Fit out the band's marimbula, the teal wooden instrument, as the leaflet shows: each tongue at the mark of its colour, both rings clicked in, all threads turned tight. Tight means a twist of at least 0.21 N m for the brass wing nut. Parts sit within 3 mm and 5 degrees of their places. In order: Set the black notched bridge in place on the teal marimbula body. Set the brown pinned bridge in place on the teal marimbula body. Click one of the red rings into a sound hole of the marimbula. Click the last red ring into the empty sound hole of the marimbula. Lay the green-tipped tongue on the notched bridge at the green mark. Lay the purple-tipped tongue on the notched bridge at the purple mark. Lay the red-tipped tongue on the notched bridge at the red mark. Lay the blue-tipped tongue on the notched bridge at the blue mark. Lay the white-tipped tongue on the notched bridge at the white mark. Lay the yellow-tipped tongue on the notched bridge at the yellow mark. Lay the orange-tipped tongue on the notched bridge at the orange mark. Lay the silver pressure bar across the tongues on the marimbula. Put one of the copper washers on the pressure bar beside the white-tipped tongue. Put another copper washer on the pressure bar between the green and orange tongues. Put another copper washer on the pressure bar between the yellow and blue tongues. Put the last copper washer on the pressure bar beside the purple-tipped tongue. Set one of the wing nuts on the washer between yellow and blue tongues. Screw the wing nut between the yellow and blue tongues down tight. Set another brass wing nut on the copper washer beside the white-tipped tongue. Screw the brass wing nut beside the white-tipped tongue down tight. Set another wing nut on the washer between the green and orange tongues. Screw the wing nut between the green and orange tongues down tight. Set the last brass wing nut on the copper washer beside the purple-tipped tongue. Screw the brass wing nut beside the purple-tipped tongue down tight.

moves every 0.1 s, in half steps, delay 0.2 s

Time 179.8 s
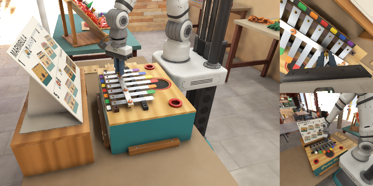C532 R480605457500600500418500557014e527479500

hold
hold
hold
R500498500
R500490500
R498482499
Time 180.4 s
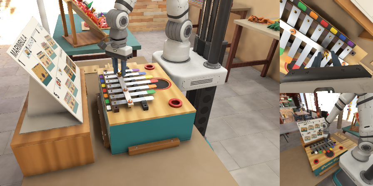C532 R480605457500600500418500557032e527479500

R486486492
R471494486
R461500487501490498500
R461500496500480500500
R469500515500474500500
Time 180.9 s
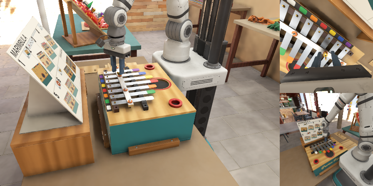C532 R476602456500600500418500557032e525480499

R480500532499474502500
R497500542500474500500
R515500543500472500500
R529500530502472501500
R534498512501474503500
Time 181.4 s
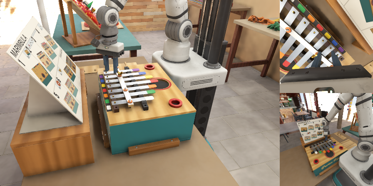C532 R471603461501600500407501537032e524479502

R536500486500474500500
R529500468501472498500
R513500452501472498500
R496500445500474500500
R481500453498474499500
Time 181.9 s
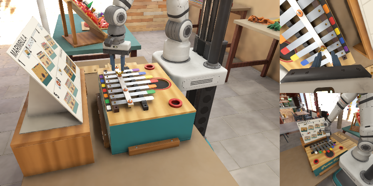C532 R478603460500600501401500514031e527478501

R469502469498474499500
R464500494497474501500
R464500514499474502500
R476500535500474500500
R489500544500474500500
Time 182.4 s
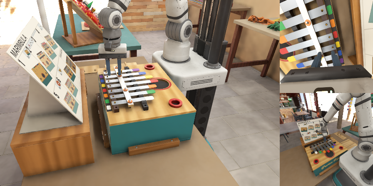C532 R473603453501600500400501491032e522481498

R509500542500474500500
R525498530501474503500
R537500507502472501500
R542500487500472500500
R537500466501474498500
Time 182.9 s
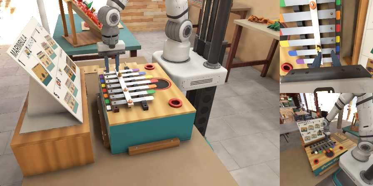C532 R473603461500600500405500468031e525479502

R527500451501474498500
R511500449500474500500
R492500457498474499500
R473500478498474499500
R462500495498474499500
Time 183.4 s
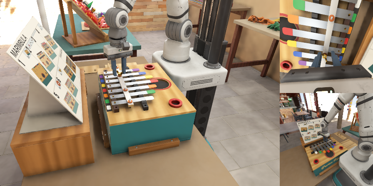C532 R479603451500600501416500446032e526480497

R460500514500474500500
R467500530500474500500
R483500539499472502500
R504500537499472502500
R529500526500474500500
